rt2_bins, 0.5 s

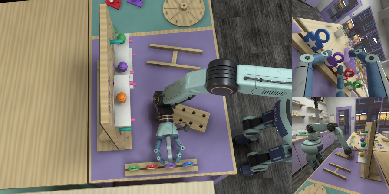R 540 135 78, -2 100 -9, 87 6 48, 50, tips 0 -33 146, 28 16 147, -29 17 147. Base. Camera 573 342 1368, 3 -35 -94, -100 6 -6

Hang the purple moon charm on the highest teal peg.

0 128 138 127 128 128 127 177 128 132 127 124 126 128 133 126 128 128 128 128
